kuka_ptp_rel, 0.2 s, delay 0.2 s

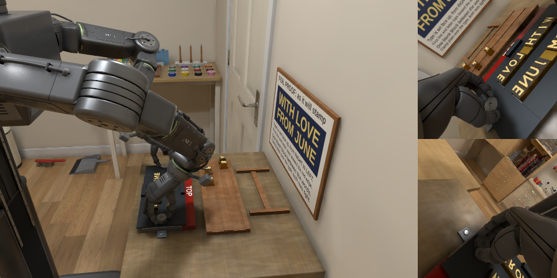R joints 91 25 -132 86 119 -80 -150, 403 -192 34, -3 -1 -100, -95 -30 3, 20, tips 12 23 105, 20 55 106, 5 56 106, -8 34 55, -18 33 50. L joints 79 30 -123 123 16 -71 106, 405 47 34, 3 -1 -100, -97 23 -4, 21, tips 13 -21 104, 20 -55 105, 5 -55 105, -8 -34 55, -18 -33 50. Torso joints 856. Base. Camera 462 -766 555, 9 88 -47, 99 -11 0

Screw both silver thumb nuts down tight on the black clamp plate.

R: PTP_REL {A1 -0.92, A2 5.85, A3 1.52, A4 0.03, A5 6.99, A6 6.10, A7 11.70}
R: GRIP(3.2)
R: SET_thumb({thumb_x 0.2, thumb_y 0.9, thumb_z -0.3})
R: SET_index({index_x -0.4, index_y -1.2, index_z -0.3})
R: SET_middle({middle_x -0.1, middle_y -1.2, middle_z -0.2})
R: SET_little({little_x 0.0, little_y 0.0, little_z -1.5})
L: PTP_REL {A1 4.74, A2 2.79, A3 -4.28, A4 -2.75, A5 -0.03, A6 20.83, A7 -15.96}
L: GRIP(4.3)
L: SET_thumb({thumb_x -0.4, thumb_y -3.0, thumb_z -2.2})
L: SET_index({index_x -1.0, index_y 2.8, index_z -0.6})
L: SET_middle({middle_x 0.1, middle_y 1.2, middle_z -0.8})
L: SET_ring({ring_x 0.0, ring_y 0.0, ring_z -1.2})
L: SET_little({little_x 0.1, little_y -0.1, little_z -1.6})
